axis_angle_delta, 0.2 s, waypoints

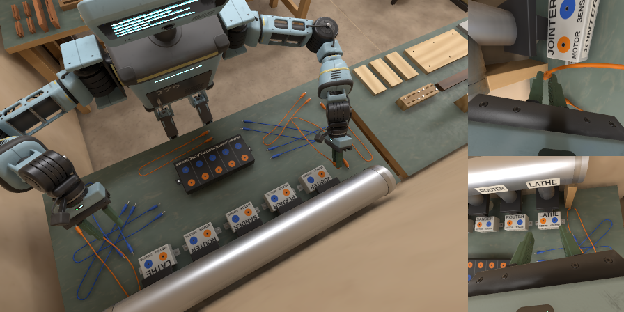R 528 -355 290, 61 10 -78, 16 -99 0, 46. L 625 427 95, 68 -12 -72, -70 20 -69, 11. Base. Camera 725 -95 935, -34 19 -92, 45 89 2

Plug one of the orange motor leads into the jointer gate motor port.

right position: 0.0 0.0 0.0
left position: -0.1 -1.2 0.3; rotation: -0.70 0.23 0.68 22.2; gripper: 0.0
